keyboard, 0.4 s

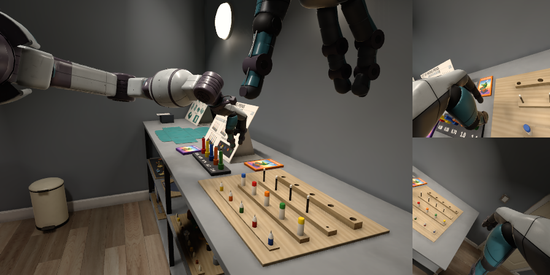R 115 10 314, 0 100 0, 93 0 37, 119, tips 21 -14 152, 30 130 154, 6 130 155. L 112 254 977, 5 100 7, -66 9 -74, 12, tips 21 -35 153, 23 -81 155, 9 -55 93. Base. Camera 415, 0 23 97, 100 2 0

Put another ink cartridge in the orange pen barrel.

L> d47 f2 s79
